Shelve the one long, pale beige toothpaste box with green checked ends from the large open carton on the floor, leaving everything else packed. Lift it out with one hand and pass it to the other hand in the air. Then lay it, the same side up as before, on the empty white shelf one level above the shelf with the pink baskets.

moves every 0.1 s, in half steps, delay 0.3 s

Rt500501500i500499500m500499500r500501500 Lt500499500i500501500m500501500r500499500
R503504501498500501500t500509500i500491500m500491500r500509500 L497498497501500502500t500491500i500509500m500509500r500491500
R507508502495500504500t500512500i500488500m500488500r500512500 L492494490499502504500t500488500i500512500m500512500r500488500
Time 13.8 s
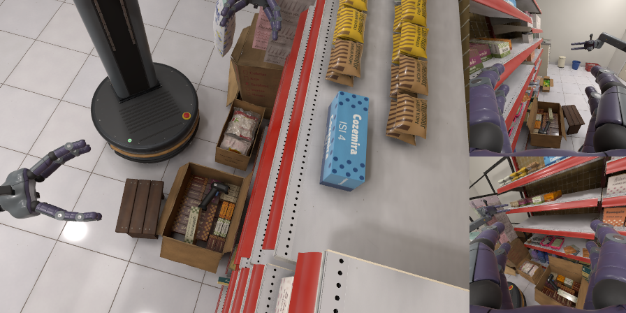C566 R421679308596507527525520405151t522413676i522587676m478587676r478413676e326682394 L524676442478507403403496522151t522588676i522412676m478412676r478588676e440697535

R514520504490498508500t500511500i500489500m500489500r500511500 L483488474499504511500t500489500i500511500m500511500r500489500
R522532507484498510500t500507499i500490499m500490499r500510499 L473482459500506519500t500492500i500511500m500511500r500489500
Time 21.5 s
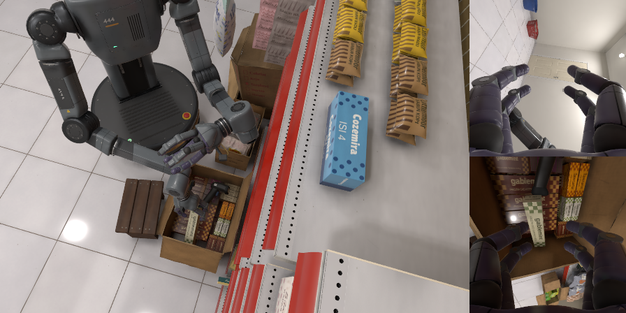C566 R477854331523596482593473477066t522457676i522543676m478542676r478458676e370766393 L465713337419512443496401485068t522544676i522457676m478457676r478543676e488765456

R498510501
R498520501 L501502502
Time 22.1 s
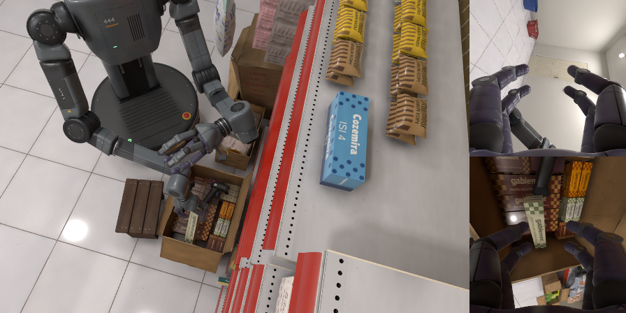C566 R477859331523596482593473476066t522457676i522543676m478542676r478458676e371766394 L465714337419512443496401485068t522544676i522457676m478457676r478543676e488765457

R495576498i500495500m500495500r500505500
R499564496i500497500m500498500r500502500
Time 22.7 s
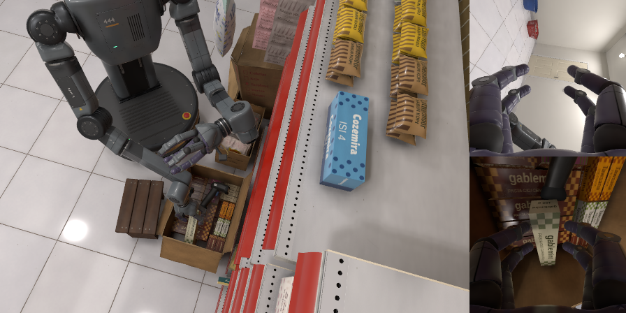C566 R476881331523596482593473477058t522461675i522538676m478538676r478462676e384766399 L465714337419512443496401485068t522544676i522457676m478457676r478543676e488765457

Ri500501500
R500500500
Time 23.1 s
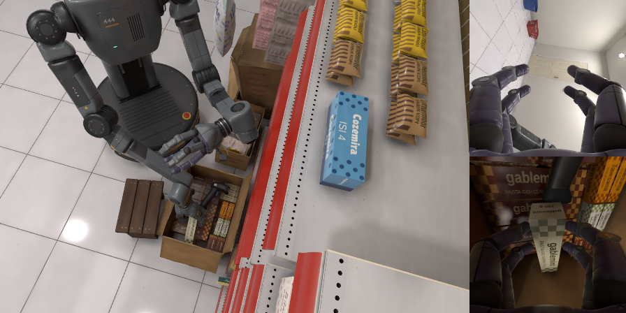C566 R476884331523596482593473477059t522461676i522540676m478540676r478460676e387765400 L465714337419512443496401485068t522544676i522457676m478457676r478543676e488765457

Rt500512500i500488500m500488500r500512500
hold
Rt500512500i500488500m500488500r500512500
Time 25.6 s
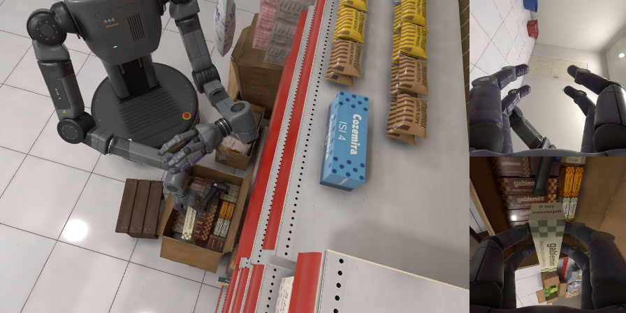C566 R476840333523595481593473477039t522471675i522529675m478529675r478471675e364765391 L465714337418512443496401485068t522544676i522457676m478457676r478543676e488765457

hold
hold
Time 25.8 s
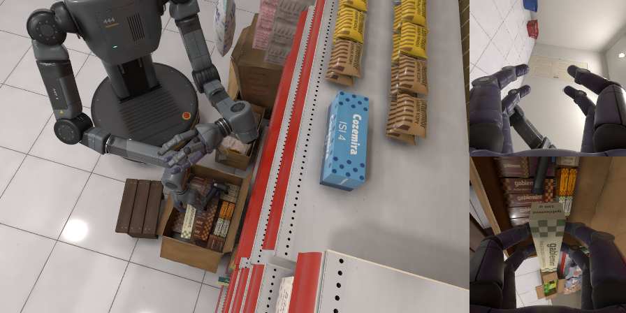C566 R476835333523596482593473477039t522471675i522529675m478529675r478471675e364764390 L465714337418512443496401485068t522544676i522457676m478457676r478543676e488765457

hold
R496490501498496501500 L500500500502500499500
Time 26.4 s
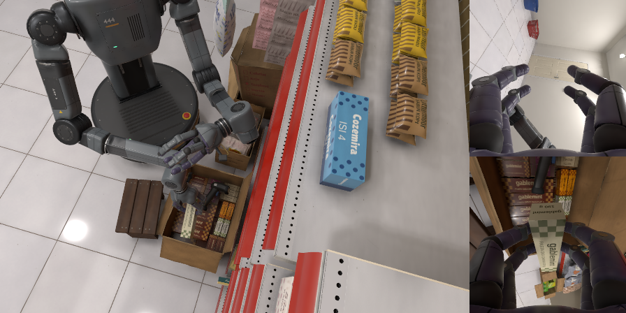C566 R475832333523596482594473479039t522471675i522529675m478529675r478471675e362764390 L465714337419513443496401483068t522544676i522457676m478457676r478543676e488765457

R451436500496464506500 L497506497525498500500
R451432500495462504500e442468471 L499506498527498499500
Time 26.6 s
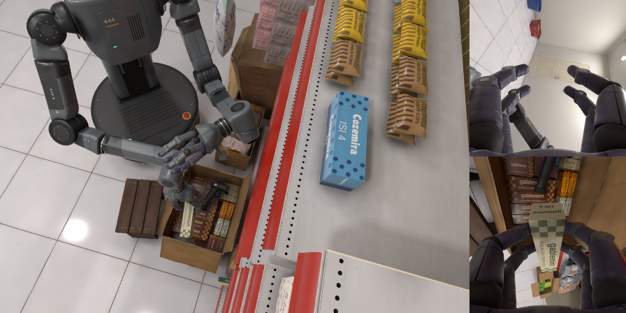C566 R472828333524596483596474489039t522471675i522529675m478529675r478471675e357763388 L465714337419516444496403478068t522544676i522457676m478457676r478543676e490764456

R453432499495462504500 L499506498530498500500
R453434497496462506500 L501506496530498500500
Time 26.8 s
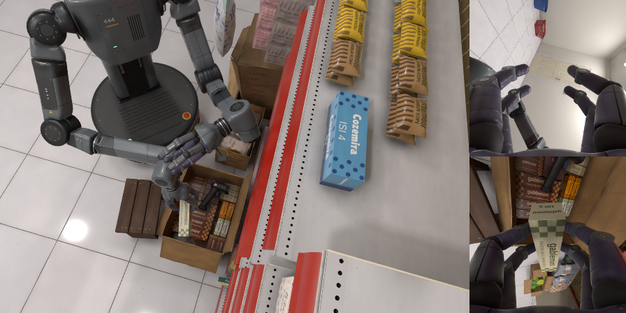C566 R466821333524596484597476502039t522471675i522529675m478529675r478471675e351760386 L464715336419522445496405469068t522544676i522457676m478457676r478543676e492762455

R454434497495462504500 L501508496529498498500
R456434496493462504500 L501508496529496498500e511478482
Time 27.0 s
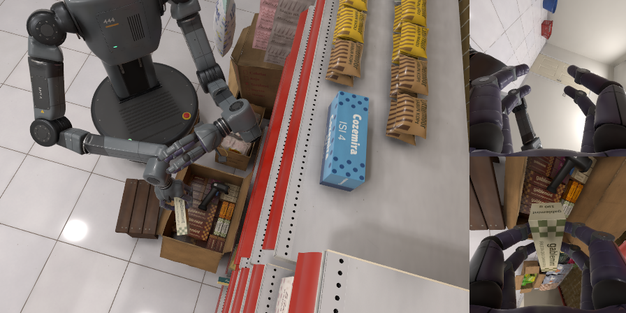C566 R461814333525596486596477516039t522471675i522529675m478529675r478471675e344757383 L464716336420527447496409458068t522544676i522457676m478457676r478543676e494760454

R458434495492462503500 L499510496529496498500
R459436493494462502500 L499510496529496498500
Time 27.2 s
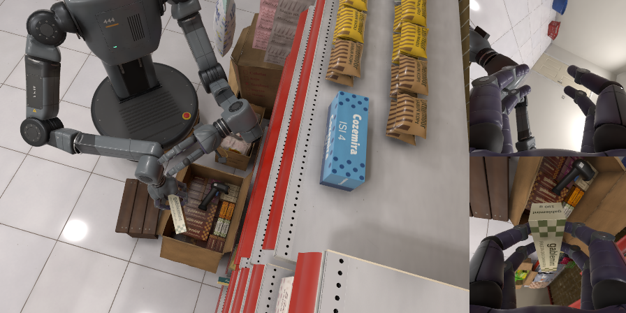C566 R456807333526596487593479530039t522471675i522529675m478529675r478471675e339753381 L465717336420533450496414448068t522544676i522457676m478457676r478543676e496758452

R461436492494462502500 L501510496529494498500
R463434491494460502500 L501508496529494498500
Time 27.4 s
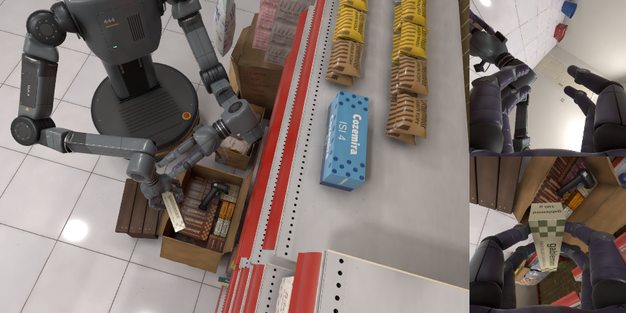C566 R453802333526596488589481541039t522471675i522529675m478529675r478471675e337751380 L464718335421538452497419441068t522544676i522457676m478457676r478543676e497757451

R463436491494462502500 L499510496529494498500
R465436491494462500500 L501512496527492499500
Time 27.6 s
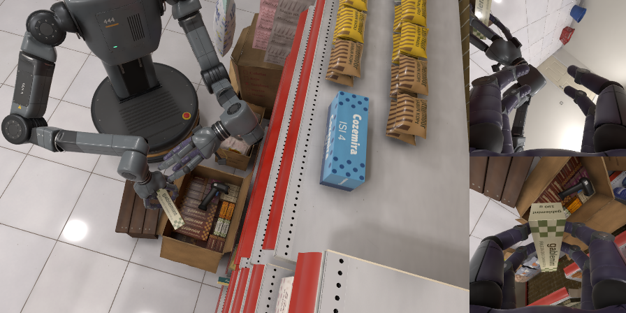C566 R448793332527596490581483557039t522471675i522529675m478529675r478471675e330745378 L465720335422545456498428431068t522544676i522457676m478457676r478543676e498753448

R467438490494462500500 L502514495527492499500
R468438488493462498500 L502514495529492498500
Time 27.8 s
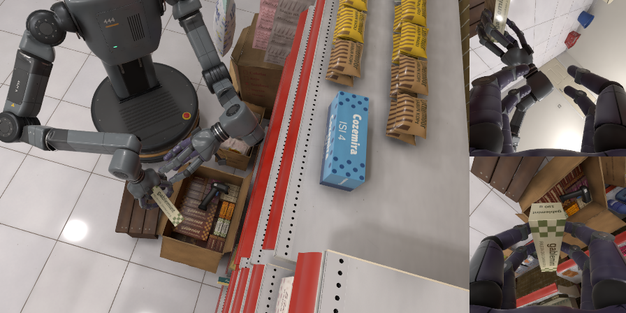C566 R444786332528596492572485568039t522471675i522529675m478529675r478471675e326741377 L464721334423550459499436423068t522544676i522457676m478457676r478543676e500750446

R470440487493462498500 L502514495528492497500
R472438486493462498500 L501516496528490497500
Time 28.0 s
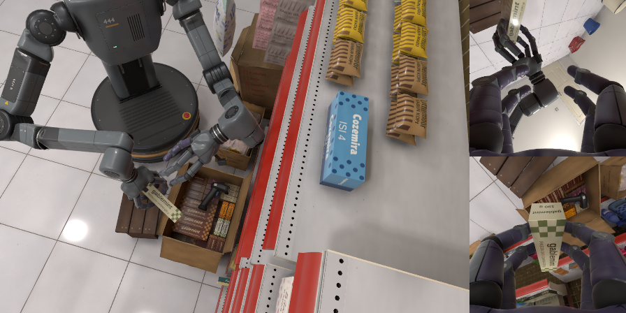C566 R440780331529595493561487578039t522471675i522529675m478529675r478471675e322737376 L465723334425554462502445417068t522544676i522457676m478457676r478543676e501748445

R474438486495462498500 L502516495527490497500e497482484
R474442486495462498500 L504518492527490497500
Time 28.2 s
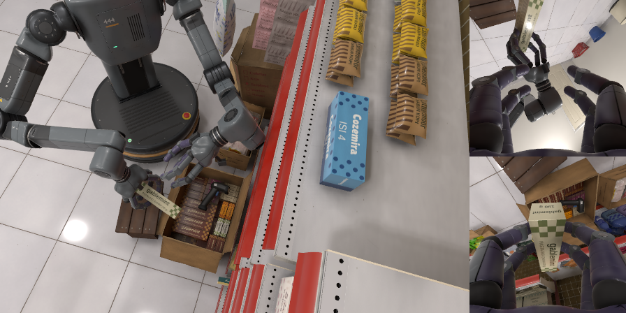C566 R437773329531595495549489587039t522471675i522529675m478529675r478471675e319734376 L465725333427559467504454411068t522544676i522457676m478457676r478543676e501745443

R476442485495464498500 L504520492528490495500
R478442484494464496500 L504522494528488495500e511474490
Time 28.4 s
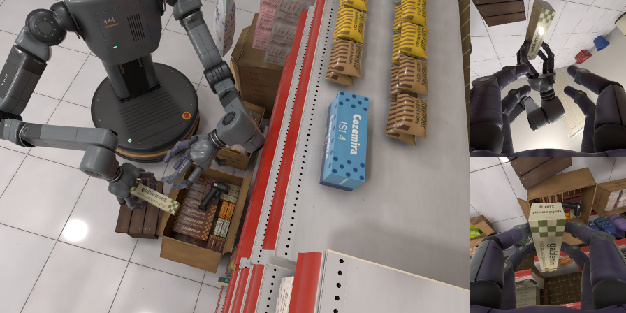C566 R434767328532595497535490593039t522471675i522529675m478529675r478471675e318731375 L465727333428563470507464407068t522544676i522457676m478457676r478543676e501743441

R480440484494462496500 L504522494526488495500e516472492
R481442481494462496500 L506522494524488496500e511474490
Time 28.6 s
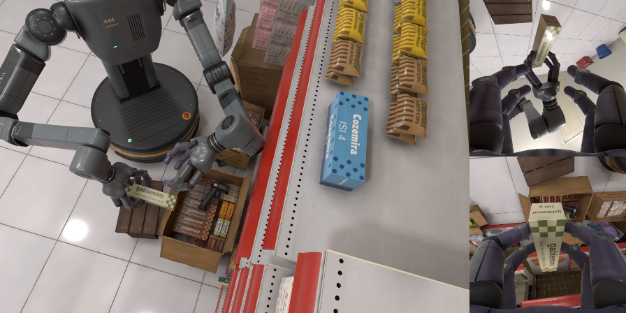C566 R431761327533594500522492597039t522471675i522529675m478529675r478471675e317728375 L466730332430567474510474404068t522544676i522457676m478457676r478543676e501740439

R483446481496464495500 L506522492524490496500
R485452482496468495500 L504518494520492495500
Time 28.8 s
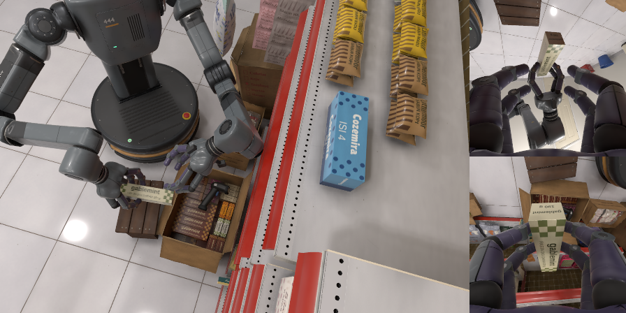C566 R429754325535594503507494600039t522471675i522529675m478529675r478471675e316726374 L466732332433571478514484402068t522544676i522457676m478457676r478543676e503737438

R489460487497474497500 L503514497514494497500
R493472492499482498500i500486496m500484495 L501508497509496497500
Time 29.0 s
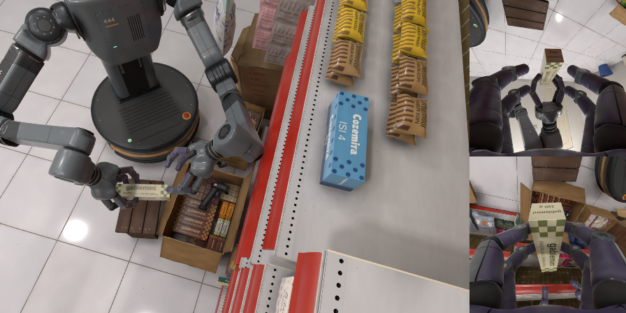C566 R427748323536593506493496600039t522471675i522529675m478529675r478471675e317724373 L467735331435574482518492402068t522544676i522457676m478457676r478543676e503735437

R498484494499490498500 L501506497506498498500
hold
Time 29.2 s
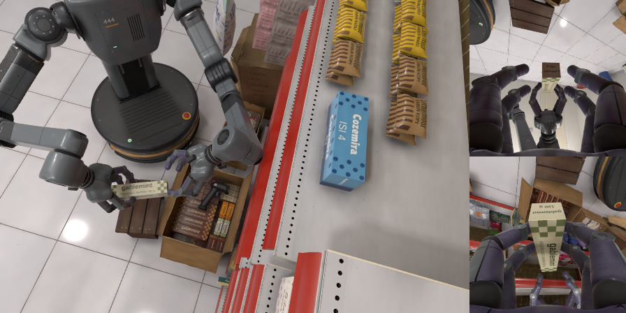C566 R426744321536593509483498598039t522471675i522529675m478529675r478471675e318723372 L467737330436575485520498402068t522544676i522457676m478457676r478543676e503733436

R500496500
hold
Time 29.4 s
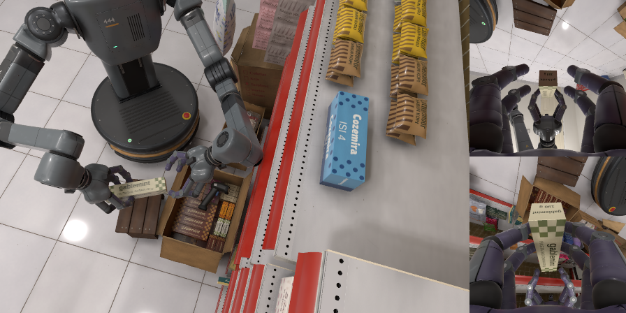C566 R425742321536593510478498598039t522471675i522529675m478529675r478471675e319722371 L468737330437576486521500402068t522544676i522457676m478457676r478543676e502732435

hold
L496500499t500499500i500501500m500501500r500499500
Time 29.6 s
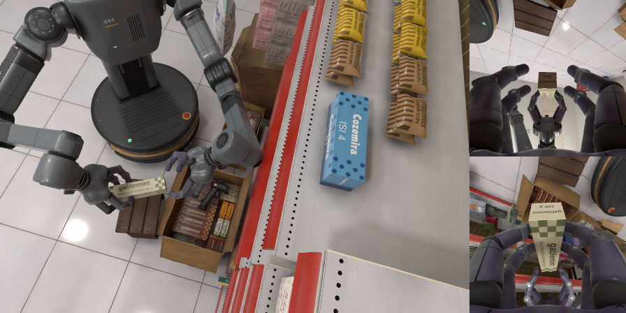C566 R425742321536593510478498598039t522471675i522529675m478529675r478471675e319722371 L468738330437576487521500402068t522544676i522457676m478457676r478543676e502732435

L489502498t500496499i500506499m500506499r500494499
L475506496498498501500t500499500i500501500m500501500r500499500
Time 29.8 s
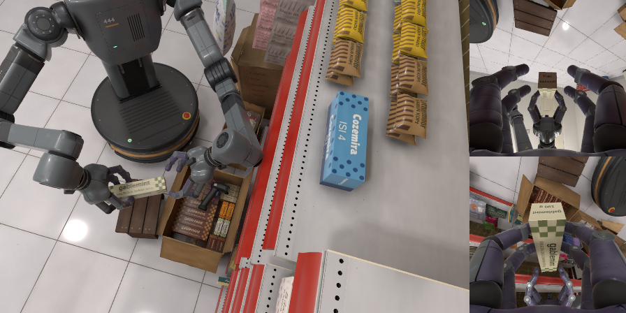C566 R425742321536593510478498598039t522471675i522529675m478529675r478471675e319722371 L468738330437576486521500402068t522544676i522457676m478457676r478543676e503732435

L464508493t500497500i500502500m500502500r500498500
L457508492t500497500i500504500m500504500r500496500
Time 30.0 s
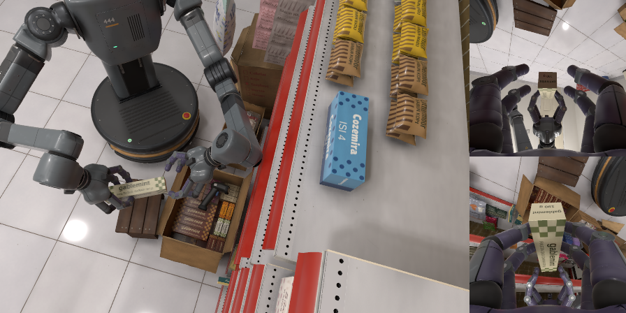C566 R425742321536593510478498598039t522471675i522529675m478529675r478471675e319722371 L467738330437576486521500402067t522543676i522457676m478457676r478543676e502732435

L454508490499500503500t500498500i500501500m500501500r500499500
L461508490t500496499i500506499m500506499r500494499
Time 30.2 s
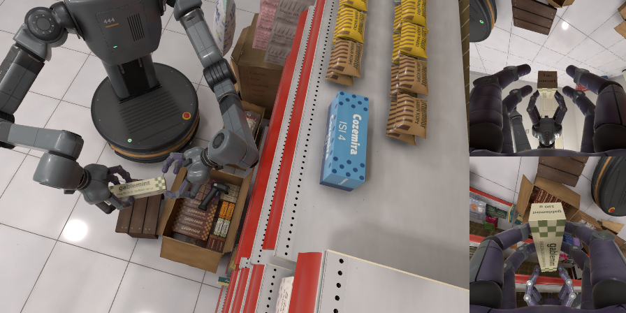C566 R425742321536593510478498598039t522471675i522529675m478529675r478471675e319722371 L463739329437576485522500402063t522542676i522459675m478459675r478540675e501734435

L470506493t500500501i500499500m500499500r500501500
L482500496t500501501
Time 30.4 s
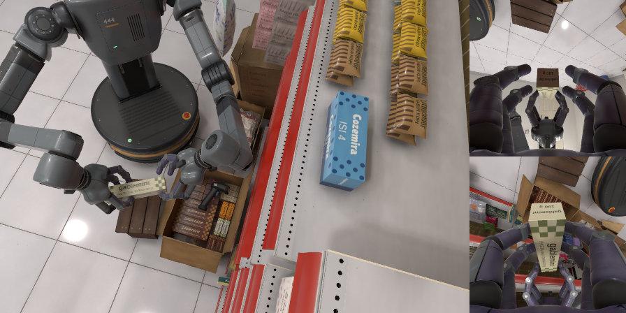C566 R425742321536593510478498598039t522471675i522529675m478529675r478471675e319722371 L458740328436575485522499402058t522539675i522462675m478462675r478538675e499734434

L491500499i500497501m500497501r500503501
hold
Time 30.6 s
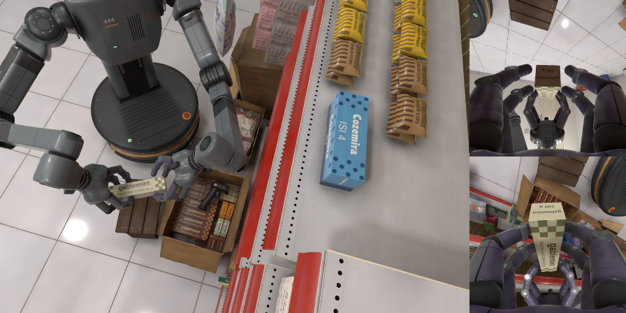C566 R425742321536593510478498598039t522471675i522529675m478529675r478471675e319722371 L455740327436575485522499402055t522538675i522463675m478463675r478537675e498735434

L500500500
L500498500t500495500i500504500m500504500r500496500
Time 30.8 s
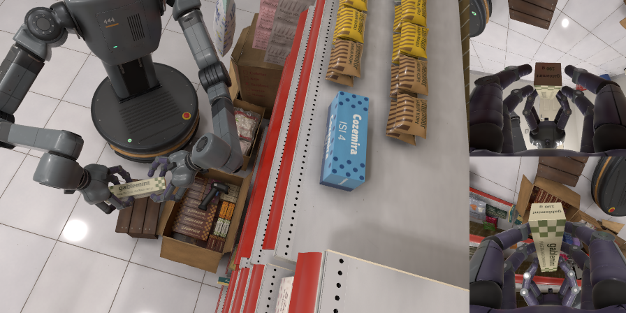C566 R425742321536593510478498598039t522471675i522529675m478529675r478471675e319722371 L453740327436575485522499402059t522540676i522461676m478461676r478539676e497735433

Lt500487500i500512500m500512500r500488500
Lt500487500i500512500m500512500r500488500
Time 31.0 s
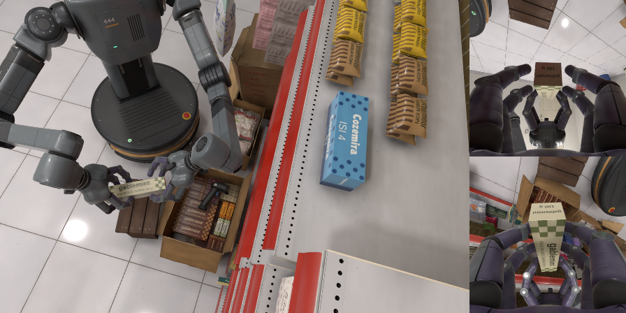C566 R425742321536593510478498598039t522471675i522529675m478529675r478471675e319722371 L453741327436575485522499402060t522540676i522461676m478461676r478539676e497735433

Lt500488500i500512500m500512500r500488500
Lt500497499i500503499m500503499r500498499
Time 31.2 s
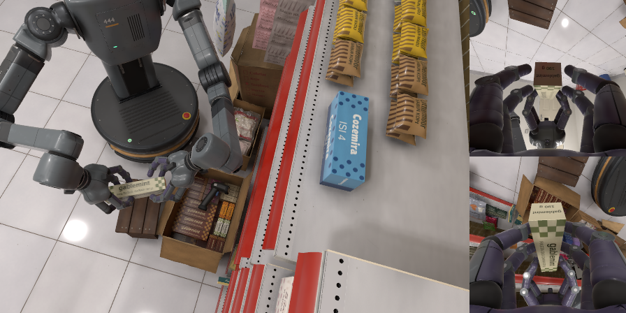C566 R425742321536593510478498598039t522471675i522529675m478529675r478471675e319722371 L453740327436575485522499402055t522537676i522463676m478463676r478537676e497735433

Lt500493497i500510497m500510497r500492497
Lt500488495i500517494m500517494r500485495
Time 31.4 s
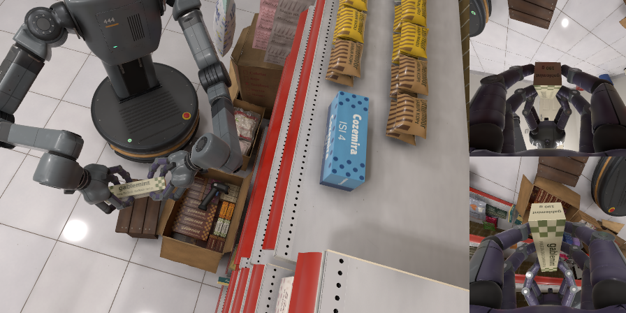C566 R425742321536593510478498598039t522471675i522529675m478529675r478471675e319722371 L453740327436575485522499402041t522529677i522469676m478469676r478530676e497735433

Lt500486495i500519494m500518494r500483494
Li500518494
Lr500484495
L501498502500498500500
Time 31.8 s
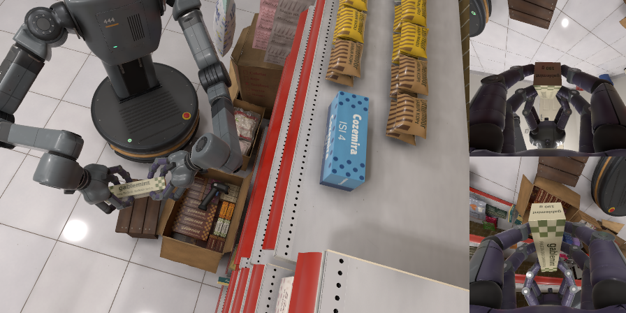C566 R426742321536593510478498598039t522471675i522529675m478529675r478471675e319722371 L453740327436575485522499402039t522528676i522470676m478470676r478528675e497735433

hold
hold
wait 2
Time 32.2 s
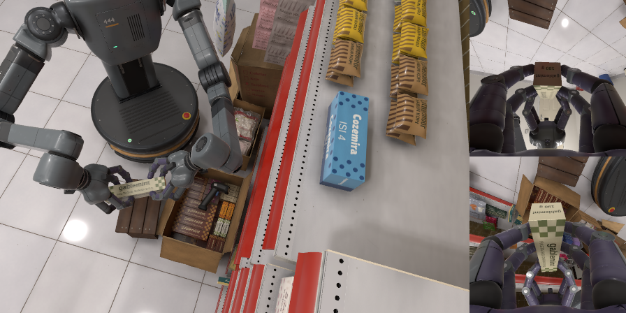C566 R426742321536593510478498598039t522471675i522529675m478529675r478471675e319722371 L453740327436575485523499403039t522528676i522470676m478470676r478528675e497735434

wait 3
R498500501t500506498i500493498m500492498r500508498
Rt499500500i500499500m500499500r500501500
Rt500498500i500501500m500501500r500499500
Rt500498500i500503500m500503500r500497500
Rt500497500i500504500m500504500r500497500
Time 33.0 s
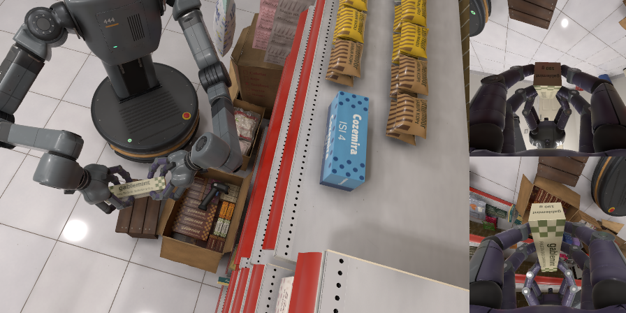C566 R425742321536593510478498598040t522470675i522529675m478530675r478471675e319722371 L453740327436575485523499403039t522528676i522470676m478470676r478528675e497735434

Rt500493500i500508500m500507500r500492500
Rm500506500
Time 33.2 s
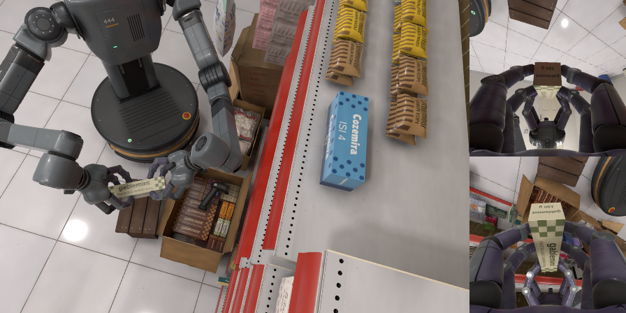C566 R425742321537593510478498598043t522468676i522531675m478532675r478469676e319722371 L453741327436575485523499403039t522528676i522470676m478470676r478529675e497735434

Rm500505500
Rt500498500
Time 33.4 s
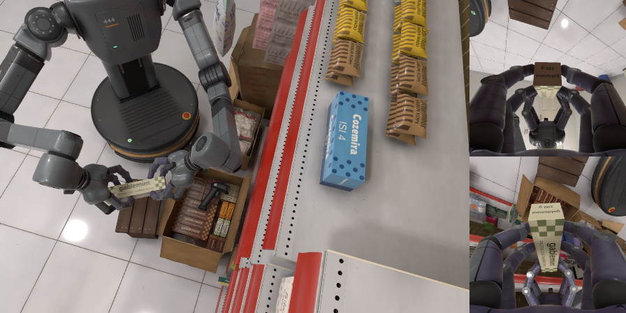C566 R425742321537593510478498598047t522467676i522533675m478534675r478467676e319722371 L453741327436575485523499403039t522528676i522470676m478470676r478529675e497735434

hold
R500494500t500494500i500506500m500506500r500494500
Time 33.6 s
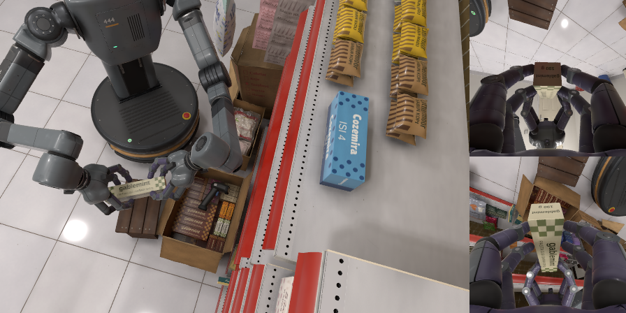C566 R425742321537593510478498598058t522461676i522538675m478539675r478461676e319722371 L453741327436575485523499403039t522528676i522470676m478470676r478529675e497735434

R498484501
R493466498
R486446496
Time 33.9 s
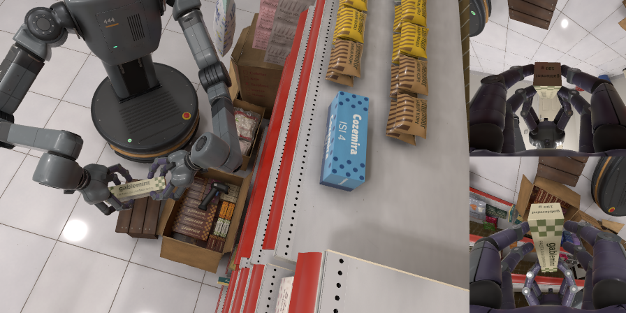C566 R425742321537593510478498598059t522461676i522539675m478539675r478461676e319722371 L453740327436575485523499403039t522528676i522470676m478470676r478529675e497735434

R473438495500502500500t500495500i500506500m500506500r500494500 L505494496500498500500
R458442493500506500500 L515488488500494500500
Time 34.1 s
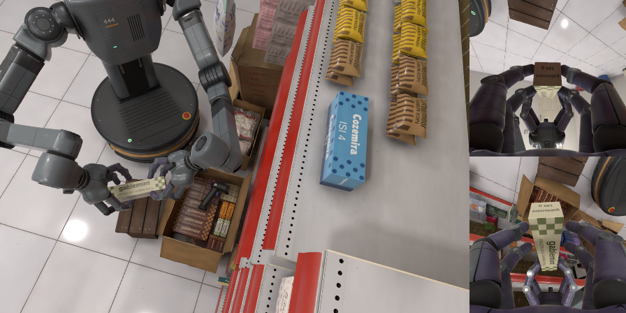C566 R425740321537593510478498598066t522457676i522542675m478543675r478457676e319722371 L453741327436575485523499403039t522528676i522470676m478470676r478529675e497735434

R440456491500510500500 L526478478501486497500
R425478492500512500500 L540468467502476495500
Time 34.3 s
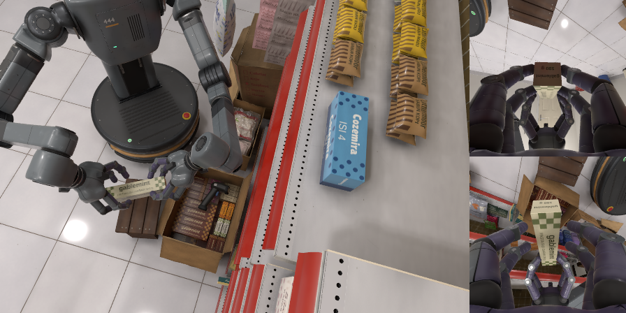C566 R423733320537593510479498598070t522455676i522544675m478545675r478456676e319719370 L453740327436576485523499403039t522528676i522470676m478470676r478529675e497735433

R416496491502514499500 L549460458502470495500e506464485
R412502490502516499500 L551456453504466494500
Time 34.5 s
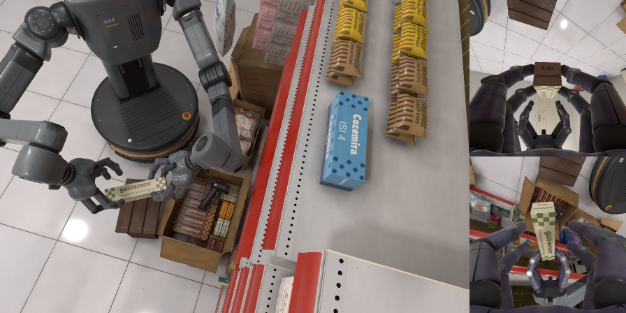C566 R418727319537592508481498598078t522451676i522548675m478549675r478451676e315717372 L455739325437576483526500403039t522528676i522470676m478470676r478529675e498732433

R418502490501514502500 L547458452504464492500
R430502492501512502500 L543458453502462493500
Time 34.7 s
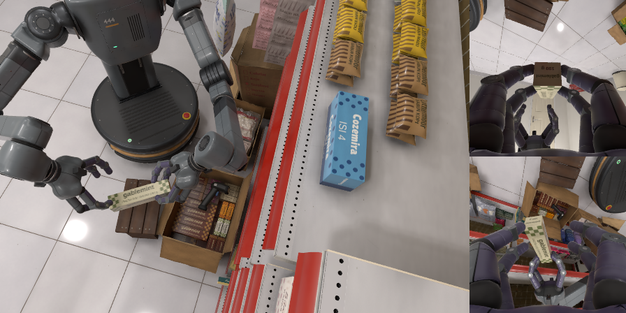C566 R411726318537592507485499599079t522451676i522549675m478549675r478451676e311716373 L459736322440577479533500406039t522528676i522470676m478470676r478529675e499730432

R449502494500510500500 L538462457502462493500
R467500497500506500500 L531466462504462494500
